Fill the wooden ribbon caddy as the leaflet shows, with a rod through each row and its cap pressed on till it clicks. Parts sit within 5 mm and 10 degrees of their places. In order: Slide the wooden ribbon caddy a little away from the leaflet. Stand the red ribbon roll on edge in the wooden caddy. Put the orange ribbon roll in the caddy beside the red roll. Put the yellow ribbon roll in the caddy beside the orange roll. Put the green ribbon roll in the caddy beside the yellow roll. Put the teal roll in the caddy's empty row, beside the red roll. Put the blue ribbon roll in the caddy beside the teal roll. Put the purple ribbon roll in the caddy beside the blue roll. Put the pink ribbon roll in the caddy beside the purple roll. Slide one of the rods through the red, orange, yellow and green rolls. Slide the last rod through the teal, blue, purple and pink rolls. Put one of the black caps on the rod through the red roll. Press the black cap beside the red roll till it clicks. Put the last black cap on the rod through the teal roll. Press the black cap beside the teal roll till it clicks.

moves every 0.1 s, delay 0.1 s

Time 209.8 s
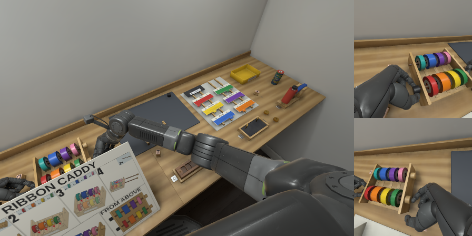C550 R419647319461561431451550572022t515521624i515572625m506543574r490540566l479539559e525606307 L370650292566573518552474418007t516469624i515438625m506455563r490457556l478459551e367564202 E480550

Lt500484495i503515495
hold
hold
hold
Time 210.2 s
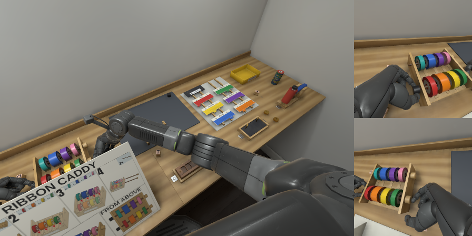C550 R419647319461561431451550572022t515521624i515572625m506543574r490540566l479539559e525606307 L370650292566573518552474418007t514469624i516438626m506455563r490457556l478459551e367564202 E480550

R502499500t500500501
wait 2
R501498500
Lt503484495
hold
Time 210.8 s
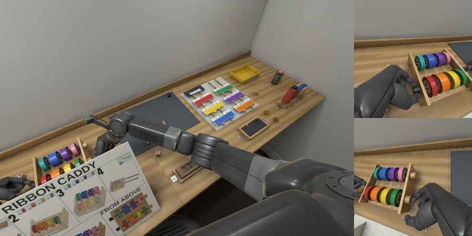C550 R419647319461561431451550572022t515521625i515572625m506543574r490540566l479539559e525606307 L370650292566573518552474418007t514469624i516438626m506455563r490457556l478459551e367564202 E480550

Lt501492498i500508498
Lt499500500i500501500
Lt499501500i500499500
Lt500501500i501499500
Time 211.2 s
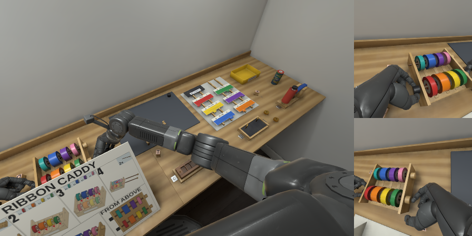C550 R419647319461561431451550572022t515521625i515572625m506543574r490540566l479539559e525606307 L370650292566573518552474418009t514470624i516437626m506455563r490457556l478459551e367564202 E480550

Lt500502500i500498500
Lt500502500i500497500
Lt500506500i499494500m500501504r500501504l500501502
Lt501505500m500500506l501503503
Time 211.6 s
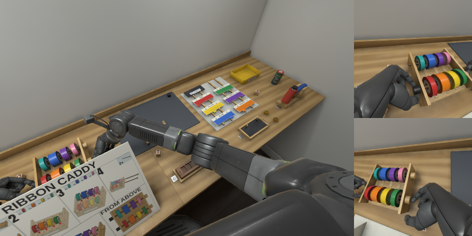C550 R419647319461561431451550572022t515521625i515572625m506543574r490540566l479539559e525606307 L370650292566573518552474418013t514473624i516434626m506455563r490457556l478459551e367564202 E480550

Lt501503500m500500506r500502507l501502505
Lm500500506
Lm500500502r500499503l500500503
Lm500500502r500500502
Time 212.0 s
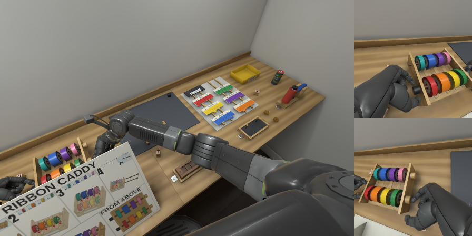C550 R419647319461561431451550572022t515521625i515572625m506543574r490540566l479539559e525606307 L370650292566573518552474418019t515477624i515430626m506456571r490459563l479461556e367564202 E480550

L498498496m500500502r500500502l500500502
L491498490500500501500
L492496483500499501500l501500502
L501494480499497501500m500501501r500501501
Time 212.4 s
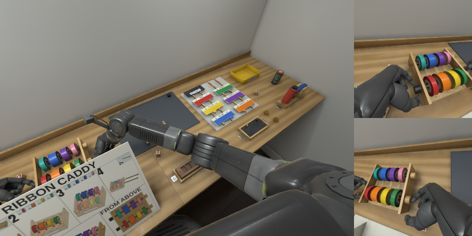C550 R419647319461561431451550572022t515521625i515572625m506543574r490540566l479539559e525606307 L368650290565574518552474418019t515477624i515430626m507456573r490459565l478461559e367563200 E480550

L509493483
L508494490m500501501
R502499500
hold
